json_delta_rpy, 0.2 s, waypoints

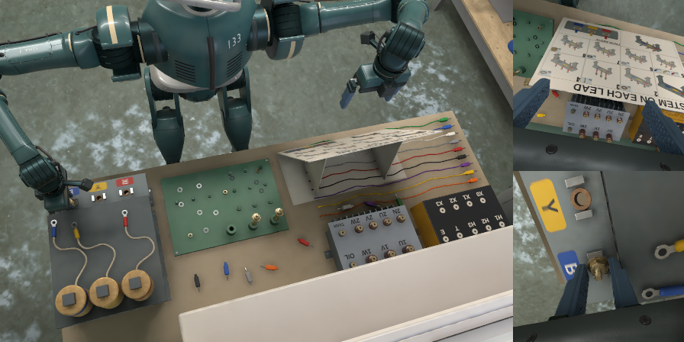R 334 -434 900, 0 1 -100, 100 0 0, 25. L 330 349 1182, 0 0 -100, 0 100 0, 110. Base. Camera 763 -142 1987, -35 20 -92, 25 96 11

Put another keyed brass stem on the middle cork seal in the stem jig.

{"right": {"position": {"x": 2.6, "y": 8.1, "z": 21.9}, "rotation": {"roll": 0.0, "pitch": 0.0, "yaw": 1.5}}, "left": {"position": {"x": -0.3, "y": -0.1, "z": 0.1}}}
